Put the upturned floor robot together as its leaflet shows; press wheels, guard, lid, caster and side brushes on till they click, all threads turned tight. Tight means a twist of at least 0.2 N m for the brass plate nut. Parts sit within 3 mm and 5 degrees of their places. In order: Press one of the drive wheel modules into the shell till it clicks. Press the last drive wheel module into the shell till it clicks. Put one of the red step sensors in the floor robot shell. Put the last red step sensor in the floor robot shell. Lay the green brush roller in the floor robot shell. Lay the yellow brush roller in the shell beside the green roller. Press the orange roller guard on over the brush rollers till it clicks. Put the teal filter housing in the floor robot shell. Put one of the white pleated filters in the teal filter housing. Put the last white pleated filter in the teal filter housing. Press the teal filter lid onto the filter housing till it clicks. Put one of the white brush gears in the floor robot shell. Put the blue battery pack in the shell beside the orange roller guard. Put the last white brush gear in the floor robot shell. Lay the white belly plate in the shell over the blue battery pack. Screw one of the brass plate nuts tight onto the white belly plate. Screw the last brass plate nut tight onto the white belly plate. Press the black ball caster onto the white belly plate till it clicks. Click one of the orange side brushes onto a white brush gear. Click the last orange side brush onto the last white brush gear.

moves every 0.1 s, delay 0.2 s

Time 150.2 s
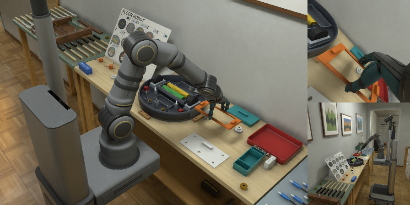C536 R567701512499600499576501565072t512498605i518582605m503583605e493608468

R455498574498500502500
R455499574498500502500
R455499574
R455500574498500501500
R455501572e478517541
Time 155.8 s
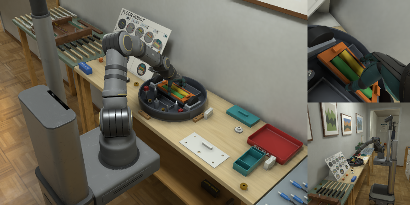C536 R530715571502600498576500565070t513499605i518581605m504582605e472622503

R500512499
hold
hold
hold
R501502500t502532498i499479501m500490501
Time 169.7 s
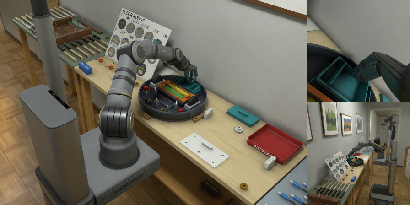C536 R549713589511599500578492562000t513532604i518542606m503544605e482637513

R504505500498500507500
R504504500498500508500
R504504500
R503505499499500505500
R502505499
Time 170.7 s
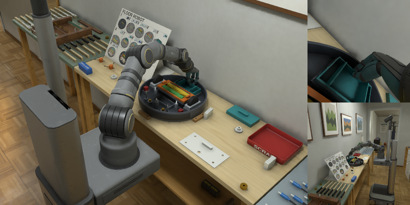C536 R551717589499600497578503562000t513532604i518542606m503544605e490640513

R501505499
hold
hold
hold
Rt501509497i499495498m500497499
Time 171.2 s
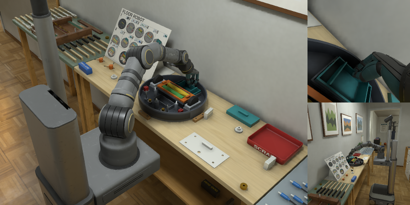C536 R551719589499600497578503562000t513532604i518542606m503544605e490641513

R500499500t500499500i500499500m500499500
Ri500501500m500501500
Rt500499500i500502500m500502500
R501494499t500499500i500502500m500503500
R502487498t500498500i500503500m500504500
R505477491t500496500i500504500m500506500
R510470480m500504500
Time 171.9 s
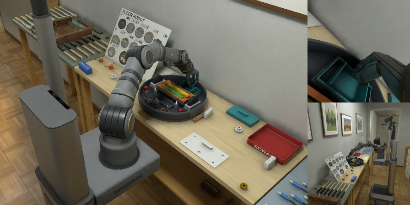C536 R551718589499600497578503562002t512530605i517544606m503545605e490641513

R519471461t501499500i500505500m500503500
R527479444t501501500
R533488432500499500500
R536494426t500501500i500501500
R537498424
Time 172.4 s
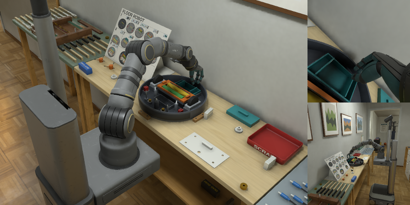C536 R555709580499600497578503562011t513527605i518550606m503550605e491631507

R537499424501499500500
R537499424
R537499424
R537499424
R537499424
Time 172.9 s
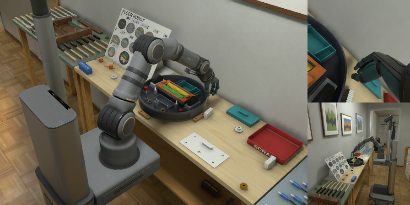C536 R570708551499600498578502563011t513528605i518551606m503551605e500620490

R537499423500500499500
R537499423
R537500423e518503455
R537500423501499500500e518506457
R537500424e517509458
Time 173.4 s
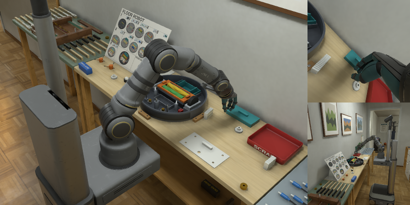C536 R584708522500600498577501563011t513528605i518551606m503551605e509617471

R537499424
R537500424
R537499424
R536499426
R533500430500499500500
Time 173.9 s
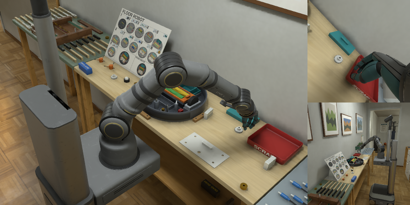C536 R599708492500600499577501564011t513528605i518551606m503551605e516621455

R528500441
R522500454
R514500470500500499500
R509500482
hold
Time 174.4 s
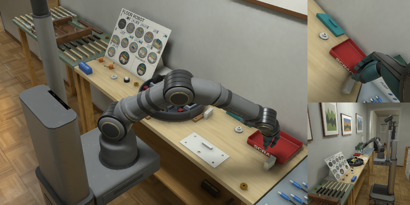C536 R611708467499600500576501565011t513528605i518551606m503551605e522629444

hold
hold
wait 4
R499500502
hold
hold
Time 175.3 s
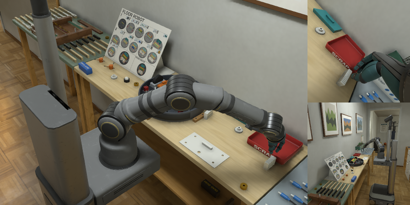C536 R613708462500600500576500565011t513528605i518551606m503551605e523631443

hold
hold
R500504500t500498500i500502500m500503500
R500509500t500492500i500508500m500508500
R500519500t500487500i500513500m500513500
R500526501500499500500t500483500i500517500m500517500
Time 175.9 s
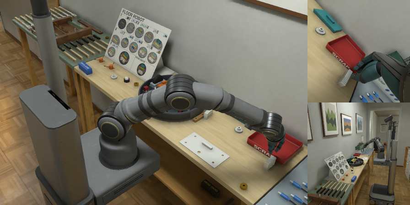C536 R613708462500600500576500565011t513528605i518551606m503551605e523631443

R500528501t500481500i500518500m500518500
R500524501t500484500i500515500m500515500
R500517500
R500510500
hold
